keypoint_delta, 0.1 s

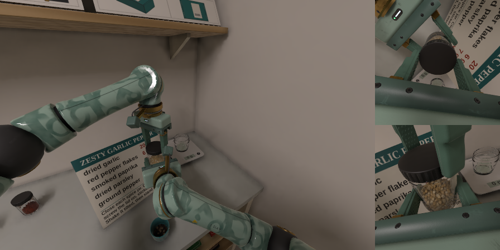R -115 350 383, -39 24 89, 92 1 40, 60. L -109 285 378, -1 100 1, -86 -1 51, 64. Base. Camera 507, 0 48 88, 100 0 0

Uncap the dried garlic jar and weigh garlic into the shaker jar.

R498501499512498507495497497 L500499501500500458503498537 B500500500
